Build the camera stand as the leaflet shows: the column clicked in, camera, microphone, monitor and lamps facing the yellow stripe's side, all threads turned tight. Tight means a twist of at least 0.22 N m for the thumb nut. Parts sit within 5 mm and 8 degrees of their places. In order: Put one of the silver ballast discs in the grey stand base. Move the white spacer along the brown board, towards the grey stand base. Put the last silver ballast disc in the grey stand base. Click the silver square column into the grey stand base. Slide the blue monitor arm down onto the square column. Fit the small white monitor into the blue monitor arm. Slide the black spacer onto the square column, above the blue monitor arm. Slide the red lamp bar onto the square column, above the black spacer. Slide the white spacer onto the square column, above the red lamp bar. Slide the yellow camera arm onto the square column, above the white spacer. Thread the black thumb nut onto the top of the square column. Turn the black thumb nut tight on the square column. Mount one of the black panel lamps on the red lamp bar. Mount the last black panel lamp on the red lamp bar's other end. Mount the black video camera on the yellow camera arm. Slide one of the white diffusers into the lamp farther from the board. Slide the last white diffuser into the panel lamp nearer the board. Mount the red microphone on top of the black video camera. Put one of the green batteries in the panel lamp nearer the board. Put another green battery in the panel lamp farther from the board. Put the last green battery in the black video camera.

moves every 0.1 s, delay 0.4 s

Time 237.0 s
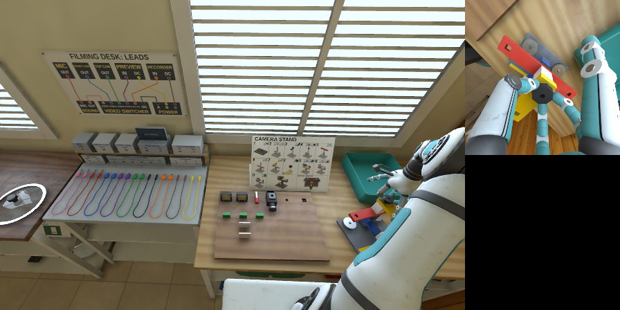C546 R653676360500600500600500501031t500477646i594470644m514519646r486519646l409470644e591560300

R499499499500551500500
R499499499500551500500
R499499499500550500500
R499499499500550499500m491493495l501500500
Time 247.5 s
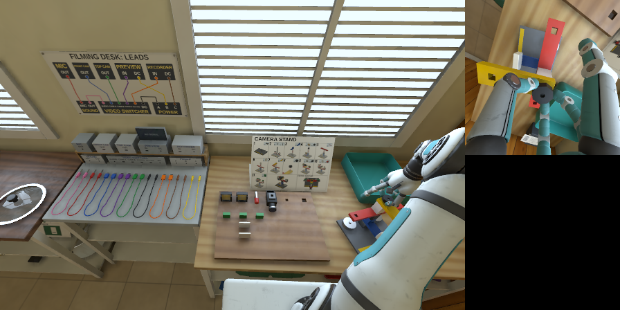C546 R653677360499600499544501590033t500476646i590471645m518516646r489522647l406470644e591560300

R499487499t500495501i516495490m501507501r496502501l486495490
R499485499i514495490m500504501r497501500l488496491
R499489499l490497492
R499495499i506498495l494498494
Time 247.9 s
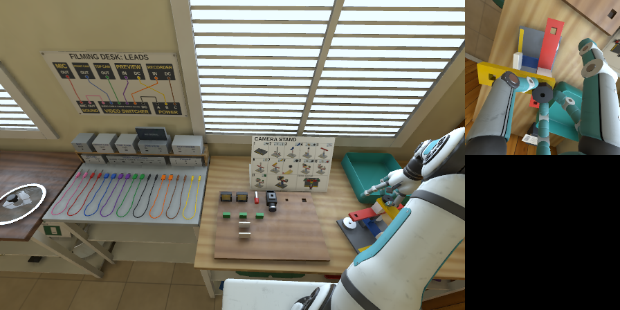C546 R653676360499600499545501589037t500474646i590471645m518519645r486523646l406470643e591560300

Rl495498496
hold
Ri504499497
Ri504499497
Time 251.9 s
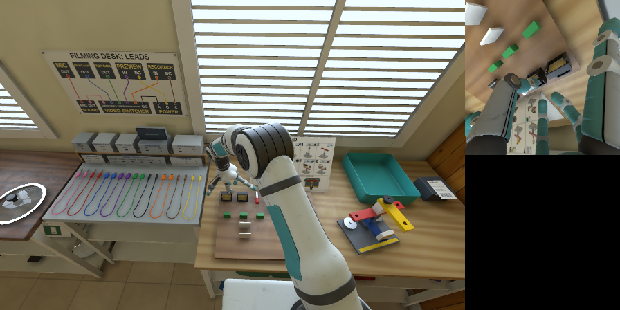C546 R497703393524597498504501600031t500476647i611464631m514519647r487519647l388463630e514576324

hold
hold
R502499499
R503499499
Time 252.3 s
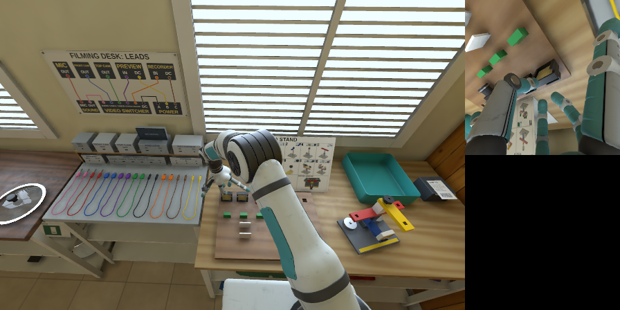C546 R490708395524597499503500600031t500476647i611464631m514519647r487519647l388463630e511581325

hold
hold
hold
R501506499
R501513499
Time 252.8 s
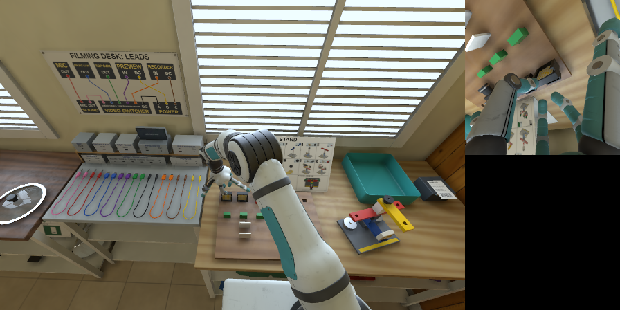C546 R491708395524597499503500600031t500476647i611464631m514519647r487519647l388463630e511581325

R501519499
R500520500
R500517499
R501511499
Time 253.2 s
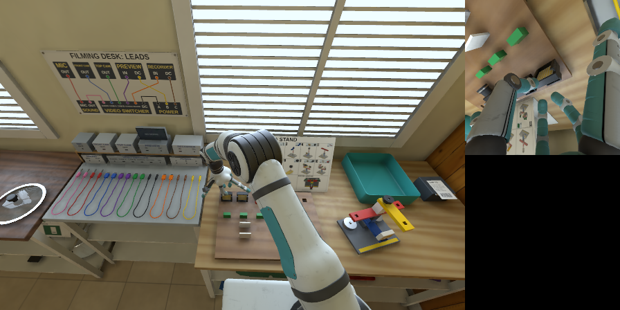C546 R491710395524597499503500600031t500476647i611464631m514519647r487519647l388463630e511581326

R501505499
hold
hold
Rt500509500i505498494m495494500r505494500l495499495
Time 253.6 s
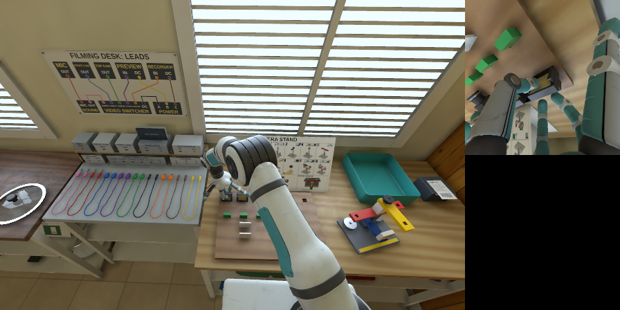C546 R491718395524597499503500600031t500476647i611464631m514519647r487519647l388463630e509587328

Rt500512500
Rt500510500m495494500r504494500
Rt500506499i506498494m496494499r504494499
R501499499t500507498m496494499r504493499
Rt500509497m496492499
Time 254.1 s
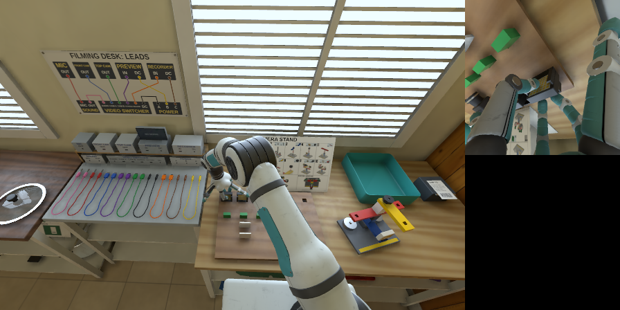C546 R491719395524597499503500600025t500480647i612464630m512517647r488517647l386463628e509588329

Rt500512496r504492499
Rt500514493i500500499m495490496r505490496
Rt500515491m494487493r506487494
Rt500516488i498500501m494487492r505487493
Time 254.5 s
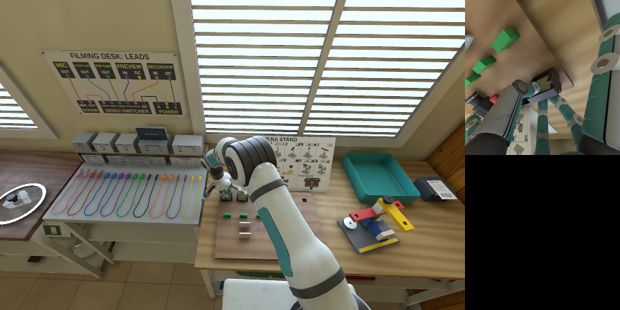C546 R491719395524597499503500600015t500485648i616462626m509513648r491513648l383462625e509588329

hold
hold
R501490498
R501479498
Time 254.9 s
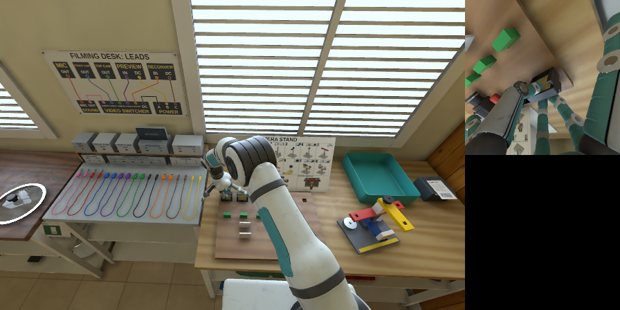C546 R491719395524597499503500600013t500486648i614463627m508512649r492512650l383462625e509588329

R503468498500499500500
R508463497
R519462494500498500500
R532467490500497500500
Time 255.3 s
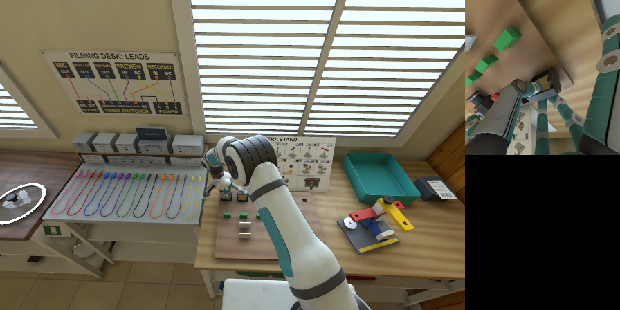C546 R491716395524597500503500600013t500485647i613463628m508512648r491511649l383462625e510587328

R546475486500496500500
R557483483500495500500
R562487481499494500500
R562488480499495500500
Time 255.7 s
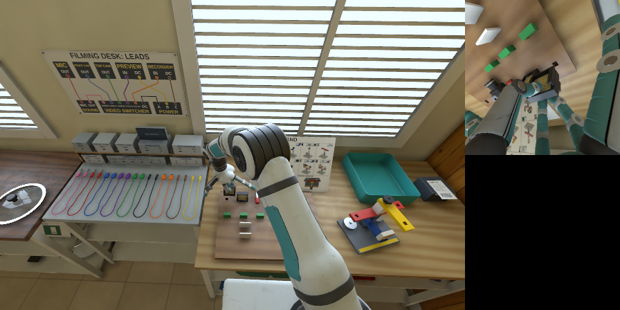C546 R497701393524597501500499600013t500485647i613463628m508512648r491512649l383462625e514575323

R562488481500496499500
R562488481500496499500
R562488481500497500500
R562488481500497500500
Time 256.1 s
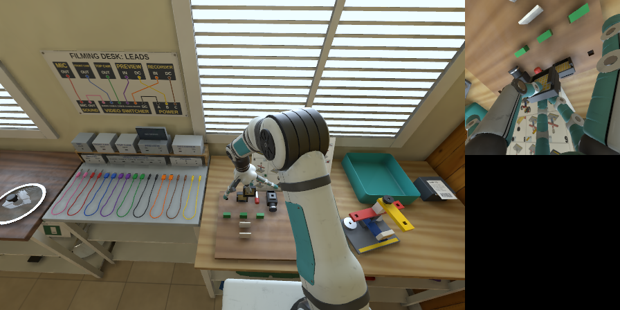C546 R521695386523597502492500600013t500485647i613463628m508512648r491512649l383462625e526561317

R562488480500497499500
R562488480500498499500
R562488481500498499500
R562488481
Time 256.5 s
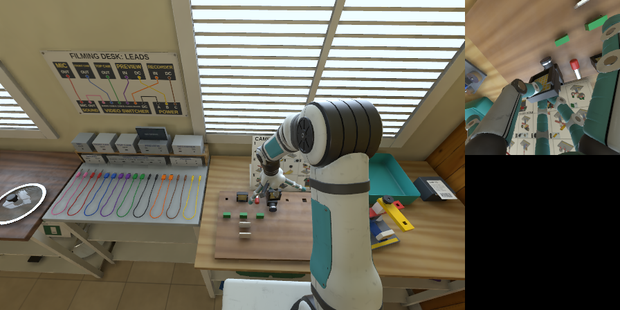C546 R545690379523597504487499599013t500485647i613463628m508512648r491512649l383462625e539552310

R562489481500499499500
R562488481500498499500
R562488481499498500500
R562488482500498500500
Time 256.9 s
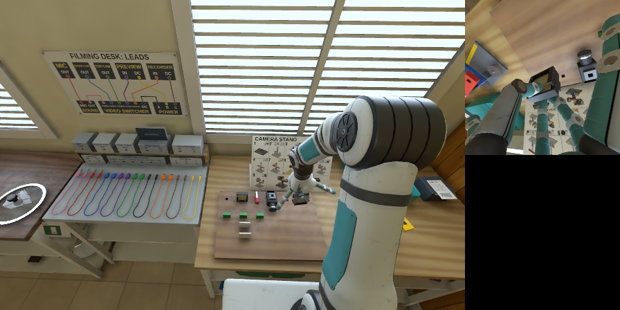C546 R575685370523597505483499599013t500485647i613463628m508512648r491512649l383462625e551546302

R561489482500497499500
R557489482500497499500
R547494485
R536500489500499499500
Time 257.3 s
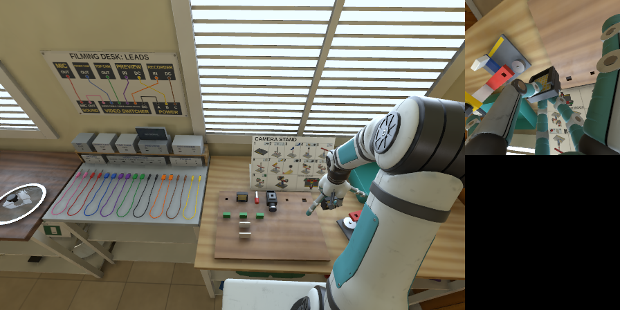C546 R602680362522597505480499598013t500485647i613463628m508512648r491512649l383462625e561544296

R521509494
R508515497
R501511499
hold
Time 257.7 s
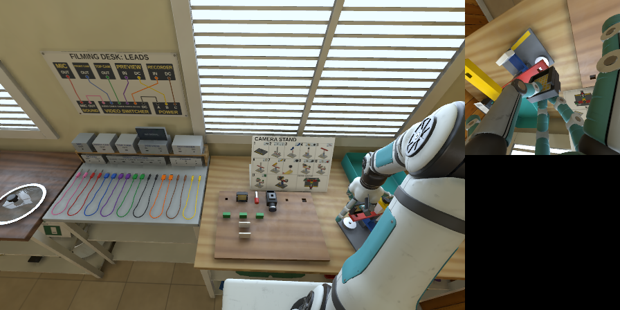C546 R623677355522597506477499597013t500485647i613463628m508512648r491512649l383462625e569544292

hold
hold
hold
hold
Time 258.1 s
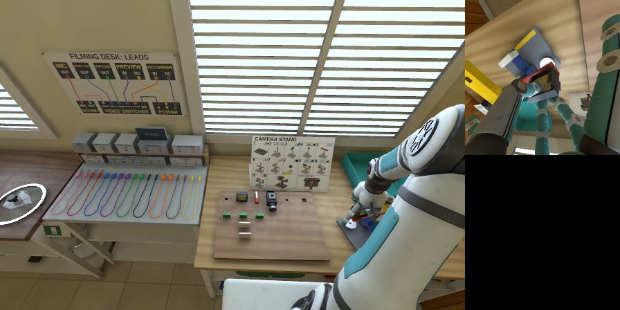C546 R628682354523597506476499597013t500485647i613463628m508512648r491512649l383462625e573547294

R499499499
hold
R499499499
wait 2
R500499498500499500500
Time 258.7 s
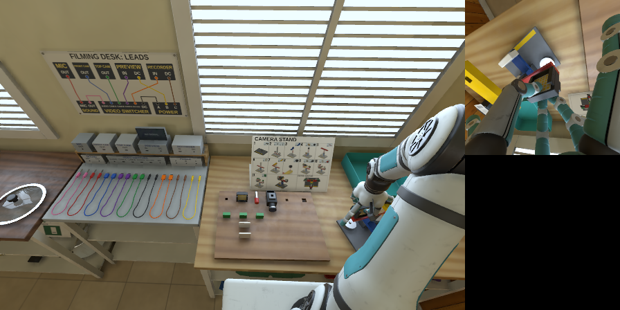C546 R628682354523597506476499597013t500485647i613463628m508512648r491512649l383462625e573547294

R499499498504498500500
R499500498508496500500
R499501497
R500502498502499500500
R500503500
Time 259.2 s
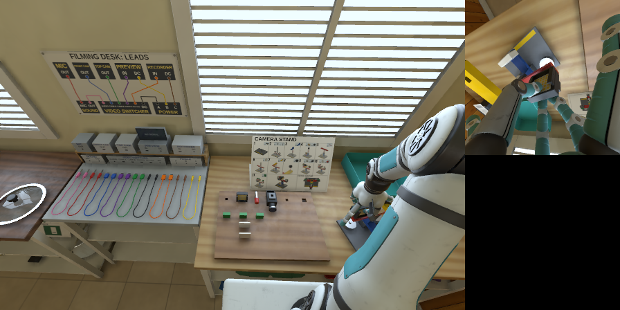C546 R628682354523597506476499597013t500485647i613463628m508512648r491512649l383462625e573547294

R500504499
R500504499
R499504499
R499504499
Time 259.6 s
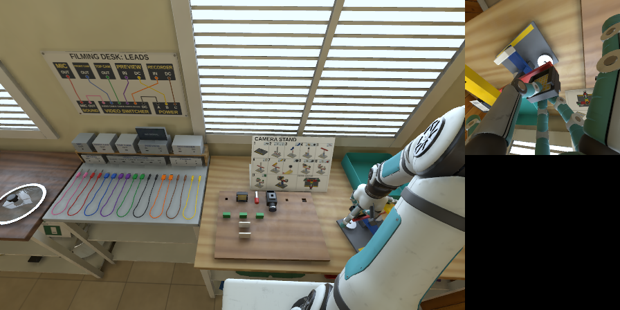C546 R628683354523596514472492596013t500485647i613463628m508512648r491512649l383462625e573546292

R500504499
R500504499
R500502499
hold
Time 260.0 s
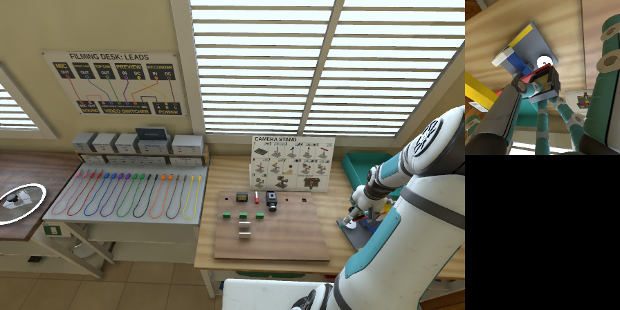C546 R628686354523596514472492596013t500485647i613463628m508512648r491512649l383462625e574547293

hold
Rt500490498i499501501m505506500r495506500
hold
Rt500489498r495506500
R500500499t500490500m505507500r496506500
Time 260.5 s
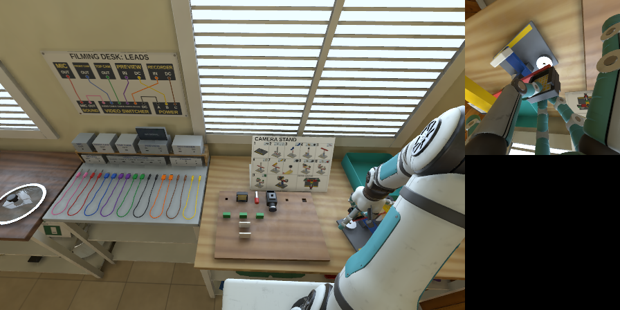C546 R628687354523596515472492596013t500486647i613463628m508512648r491512649l383462625e575547294

Rt500497501m503504499r498503499
Rt500501502m502502499
Rr500501499
Rt500503501
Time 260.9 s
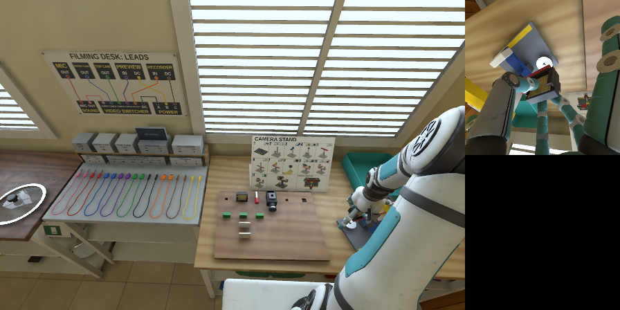C546 R628687354523596514472492596029t500475644i612464629m512517648r487517649l383462625e575547294

hold
hold
hold
R500490499t500499500i499500502r499501499l504501504
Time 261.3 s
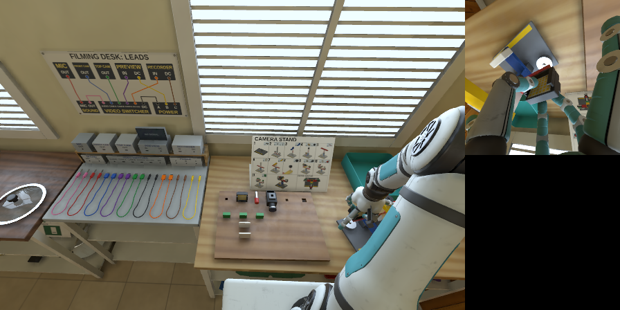C546 R628688354523596514472492596033t500474646i612464629m514520647r486519647l383462625e575548294

R499480499t500495500m503504499r497504499
R497476498500501500500t500492500i501500500m505506500r495507500l504501504
R492477498500503501500t500490500m506509500r494509500
R480486497502507503500t500489500m507509500r493509500
R467497495503512504500t500489500m507510500r493510500
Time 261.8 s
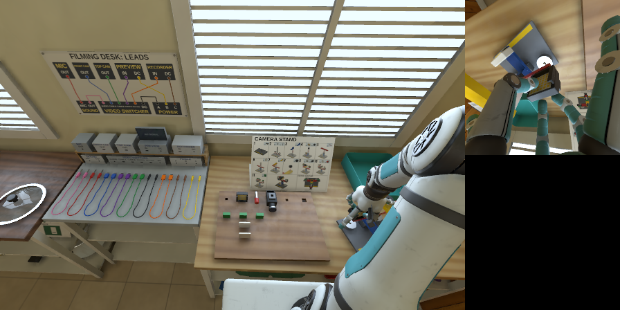C546 R628685354523596514472492596033t500475647i613463629m514520647r486520647l384463626e574547293

R454505495503517506500t500491500m506508500r494508500
R445509497503519507500
R442512503503520508500
R441512511502520508500
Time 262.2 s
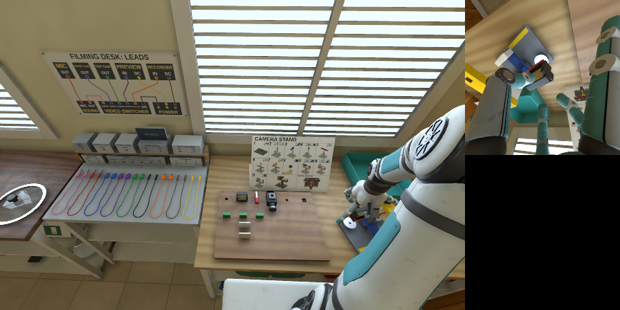C546 R623677353522597514478491597053t500465647i613464629m520528647r480528646l387463629e569542288

R443513519501519507500
R445513525501519507500
R446513527501518507500
R446512527501518507500
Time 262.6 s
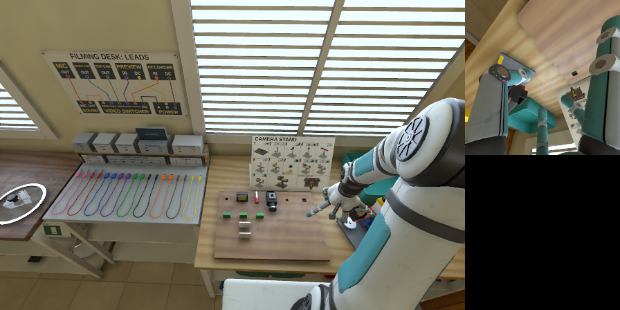C546 R598682354516598513511485598072t500456647i613464629m526535647r474535647l387464629e562540288

R446512528501518508500
R446512528501518508500
R446512528500520506500
R446512529499522504500
